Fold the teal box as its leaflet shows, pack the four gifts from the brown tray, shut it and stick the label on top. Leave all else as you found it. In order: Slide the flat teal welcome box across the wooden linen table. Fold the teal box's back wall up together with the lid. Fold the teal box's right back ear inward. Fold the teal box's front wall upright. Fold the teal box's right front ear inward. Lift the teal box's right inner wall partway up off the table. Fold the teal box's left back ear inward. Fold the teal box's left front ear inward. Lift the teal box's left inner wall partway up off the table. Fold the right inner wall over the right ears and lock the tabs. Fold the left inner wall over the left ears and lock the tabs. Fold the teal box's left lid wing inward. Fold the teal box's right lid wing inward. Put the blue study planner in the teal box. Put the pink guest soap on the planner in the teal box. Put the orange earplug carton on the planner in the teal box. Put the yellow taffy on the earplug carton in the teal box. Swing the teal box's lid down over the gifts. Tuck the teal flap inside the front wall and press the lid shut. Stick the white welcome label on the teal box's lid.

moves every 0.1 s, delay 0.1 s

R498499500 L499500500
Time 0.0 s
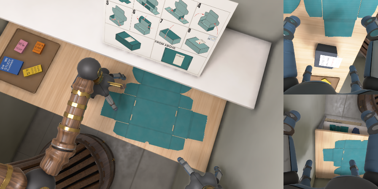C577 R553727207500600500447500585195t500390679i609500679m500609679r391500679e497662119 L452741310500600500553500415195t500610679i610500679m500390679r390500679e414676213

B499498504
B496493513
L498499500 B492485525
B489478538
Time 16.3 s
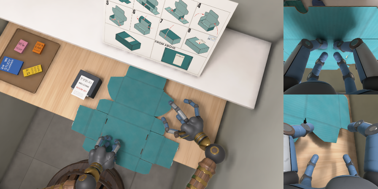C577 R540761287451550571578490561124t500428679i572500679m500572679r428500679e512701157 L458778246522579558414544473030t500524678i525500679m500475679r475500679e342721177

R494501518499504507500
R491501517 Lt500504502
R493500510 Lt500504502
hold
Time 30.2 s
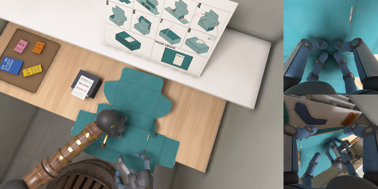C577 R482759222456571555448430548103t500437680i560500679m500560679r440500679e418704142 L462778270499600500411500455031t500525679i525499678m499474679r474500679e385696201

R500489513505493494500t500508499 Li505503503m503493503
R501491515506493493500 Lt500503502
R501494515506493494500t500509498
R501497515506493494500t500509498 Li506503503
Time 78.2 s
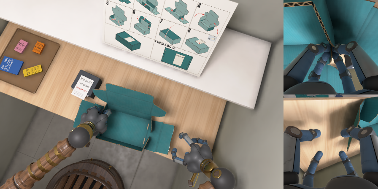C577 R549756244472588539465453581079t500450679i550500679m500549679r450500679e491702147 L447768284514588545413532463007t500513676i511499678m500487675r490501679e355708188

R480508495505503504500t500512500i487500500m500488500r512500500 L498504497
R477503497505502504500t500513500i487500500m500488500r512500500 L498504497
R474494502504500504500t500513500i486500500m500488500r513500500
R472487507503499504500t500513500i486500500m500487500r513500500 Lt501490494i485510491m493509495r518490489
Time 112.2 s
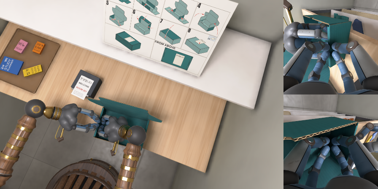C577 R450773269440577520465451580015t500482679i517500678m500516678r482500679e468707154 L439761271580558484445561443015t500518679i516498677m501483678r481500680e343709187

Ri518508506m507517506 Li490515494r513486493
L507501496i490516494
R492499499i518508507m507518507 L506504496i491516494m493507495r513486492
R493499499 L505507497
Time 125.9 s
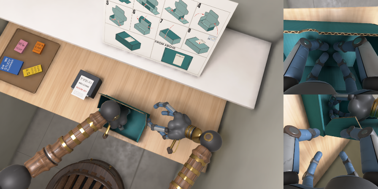C577 R514747277429559538496443582086t500447679i547500678m500553679r447500679e500693168 L465779281500600502408500460029t500525673i524500674m500476674r475501674e386692214

R476500506501497503500i510500502 Lt500516508i515500507m500488506r489499505
R486500505i509501502 Lt500517508i514499506m500489505r490499504
Lt500517507i515499506m500489504r491499504
R499499500 Lt500518506i514499505m500489503r492499503
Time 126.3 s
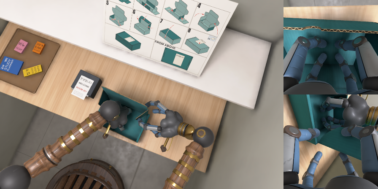C577 R506748279425556536495441581086t500447679i554499679m500553679r447500679e499693169 L466778281501600502408502460041t500529677i530501677m500469678r468500678e386692213

Ri503502500 Lt500518506i514498505
Ri501502500 Lt500518506r493499502
Rt500501500i500502500m500499500r501500500 Li513498504
R496499504503500498500t500506500i492501500m500493500r507500500 Lt500516505i512498504m500496502
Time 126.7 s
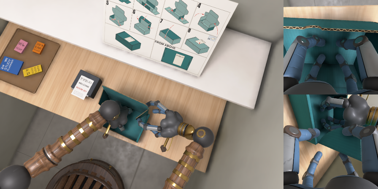C577 R506748279425556536495441581086t500447679i556499679m500553679r447500679e499693169 L466778281501600502408501460053t500534679i535501679m500461680r463500680e386692214

R493498508507501496500t500512500i487501499m500488500r512500500 Lt500516505m500498501r497500501
R488497510506502496500t500511500i487501499m500488500r512500500 Lm500499501r498500501
R485496509t500512500i487501499m500488500r512500500 Li509498504m500500501r499500501
R486494507498502501500t500512500i488501500m500488500r513500500 Lt500513504i507498503r501500500
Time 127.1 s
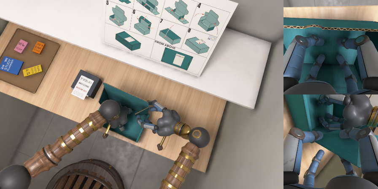C577 R503747282428556541493436576063t500459679i544499679m500541679r458500679e496695167 L466777281500600502408501460057t500538680i539500680m500461680r461500680e386692214

R490493506494503504500t500512500i489501500m500495500r513500500 Lt500511503i506498503m500501500r502500499
R493493506493503504500t500512500i488501500m501503499r513500499 Lt500509503i505498503m500501500r502500499
R496493506494502503500t500512500i488501500m501505500r510500500 Lt500507503i504499503m500502500r503500499
R497494505496501502500t500511500i488501500r499500499 Lt500505502i503499502m501502499
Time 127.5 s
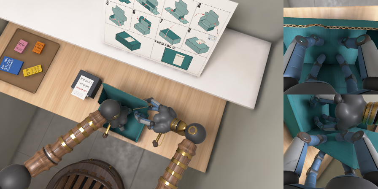C577 R499745284427556539498441581043t500472679i533499679m500535679r470500680e495695169 L466777281500600501408500460058t500540680i539500680m500463680r462500680e386692214

R498495505t500505500i487502499m500502500 Lt500504502r502500499
R499497503t500504500i493502499 Lt500502502i502499502m501502499
Ri493501499 Lt500502502i501499502
Rt500504498i494501496m500494498r507500497 Lt500501501
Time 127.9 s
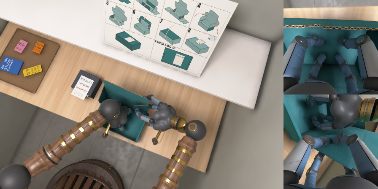C577 R498743286426556538500444583037t500482679i522499680m500539679r469500679e496694171 L466777281500600501408500461055t500539680i539499680m501465679r465500679e386692214

Rt500508495i486501492m500485495r516500494 Lt500500501i500501501m499500500
Rt500513491i478501486m500477490r524499488 Li499501501
Rt500513491i478501486m500478490r525499487 Lt500499500
Rt500511494m500486493 Lt500498500i498502501
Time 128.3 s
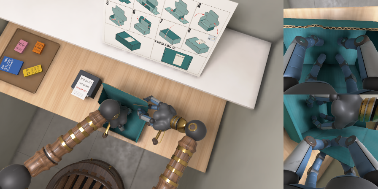C577 R499743286426556538500444583017t500489675i513499675m500526674r478501676e496694171 L466777280500600500408500461054t500538680i538498680m500465679r465500679e386691214

R500498500t500508495i486501491m500494497r515499492 Li497502501
Rt500503498i494500497m500498499r506500497 Lt500497500i497503501
R499499500t500499500i501500500m500501500r499500500 Li497503500
R500499498t500499500m500502500r498500500 Lt500497499i497503500
R502500496t500498500i502500500m500503500r498499500 Lt500497499i497504500
R508500494t500498500i502500500m501503500r498499500 Lt500497499i496504500
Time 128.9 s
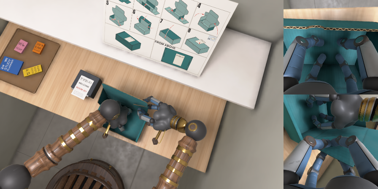C577 R499743286426556538500444583014t500489675i514499675m499522672r478502676e496694171 L466778280500600500408500461052t500537680i537498679m500465679r465500679e386692214

R514500492t500495500i504501500m501505501r495498500 Lt500497500i496505500m501500500
R518499491t500482502i517502501m501517504r486498501 Lt500497500
R518499490t500479503i523502502m500522505r480497502 L496512499i496505500
R520500488t500483503i524502503m500517505r486499503 L497506499503501499500t500497500
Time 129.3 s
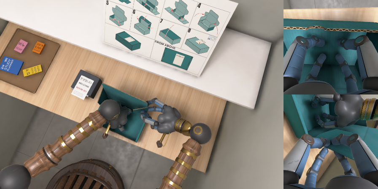C577 R504743283427556538500444583029t500481675i521499676m500530674r472501676e498693170 L466778280500600500408500460051t500535679i534500679m500465679r465500679e386692214

R524501486500500500500t500491502i519502502m500508503r495500502 L498497500502502499500
R527499485i505500501m500501501r502500501 L500480500503503498500
R527498483i496500500m500498500r504500500 L501462498505503497500t500501500i501499500
R519498477501499496500t500499500i493499500m500497500r503500500 L500454494506502497500i502497500e493507486
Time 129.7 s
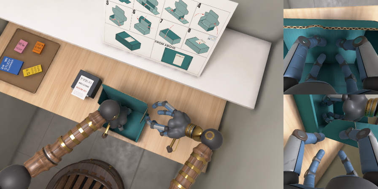C577 R515743278426556538500444583062t500464679i545501678m500546679r460500679e502692169 L466775281501600502407501462048t500533679i533503679m500465679r465500679e385693213

R507500471503497491500m500496500 L499455491506501497500t500502500
R501501469504496488500m500495500 L494464484507500496500
R500501469504496488500m500495500e487513477 L486475475507500494500
R501502470504496488500m500496500 L480484466507501492500
